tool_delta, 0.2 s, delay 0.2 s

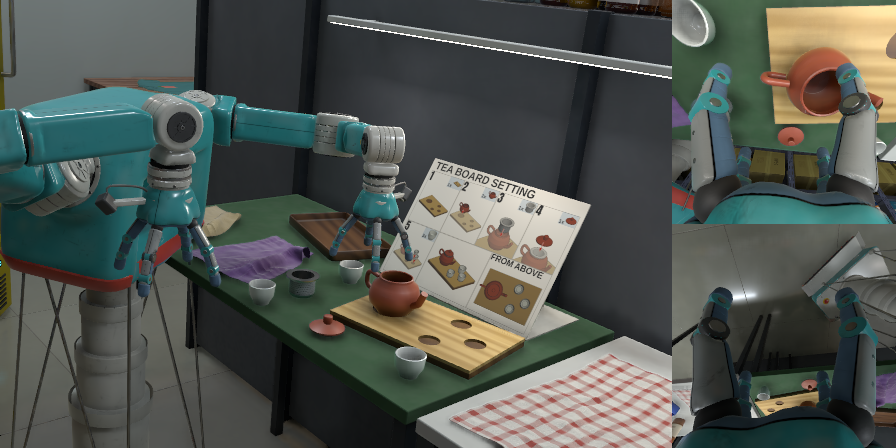R -204 421 1050, 0 100 0, 23 0 97, 126, tips 0 -73 123, 72 0 123, 0 72 123, -72 0 123. L 112 506 1437, 0 100 0, 100 0 5, 126, tips 0 73 123, 73 0 123, 0 -73 123, -73 0 123. Base. Camera 628, 3 30 95, 100 -9 0

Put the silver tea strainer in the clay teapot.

R500500500500500500500 L541418504501501500500t500500500i500500500m500500500r500500500 B500500500
